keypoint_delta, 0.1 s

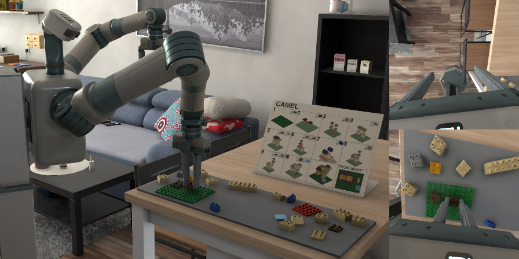R -5 615 1603, 1 100 0, 80 -1 -60, 31. L -164 343 2157, 0 100 0, 86 0 -51, 128. Base. Camera 1546, 0 26 97, 100 -1 0

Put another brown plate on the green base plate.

R500502500508500494492500506 L500500499 B500500500
